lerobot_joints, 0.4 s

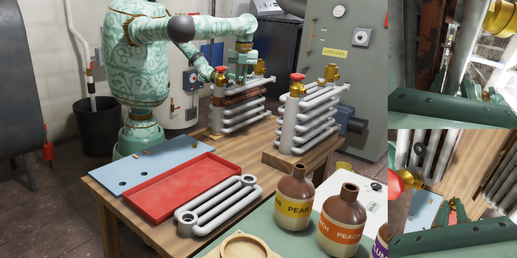R joints 113 53 -102 103 -115 106 -72, 493 -276 282, 0 0 -100, 100 -5 0, 16. L joints 48 25 -80 109 -35 -46 11, 497 -68 216, 77 -64 1, 0 2 100, 34. Torso joints 296. Base. Camera 422 -1513 631, -8 90 -42, 99 10 2
{"right_j1.pos": 113.3, "right_j2.pos": 52.9, "right_j3.pos": -102.5, "right_j4.pos": 102.8, "right_j5.pos": -114.9, "right_j6.pos": 105.5, "right_j7.pos": -71.9, "right_grip.pos": 14, "left_j1.pos": 47.7, "left_j2.pos": 24.8, "left_j3.pos": -80.2, "left_j4.pos": 109.1, "left_j5.pos": -34.6, "left_j6.pos": -45.9, "left_j7.pos": 10.9, "left_grip.pos": 31, "t1.pos": 296.0, "forward.pos": 0.0, "left.pos": 0.0, "turn_left.pos": 0.0}

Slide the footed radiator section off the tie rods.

{"right_j1.pos": 110.6, "right_j2.pos": 73.3, "right_j3.pos": -106.5, "right_j4.pos": 118.4, "right_j5.pos": -120.8, "right_j6.pos": 101.3, "right_j7.pos": -74.2, "right_grip.pos": 0, "left_j1.pos": 49.6, "left_j2.pos": 21.1, "left_j3.pos": -79.6, "left_j4.pos": 103.8, "left_j5.pos": -33.9, "left_j6.pos": -44.0, "left_j7.pos": 10.7, "left_grip.pos": 31, "t1.pos": 296.0, "forward.pos": 0.1, "left.pos": 0.0, "turn_left.pos": 0.0}
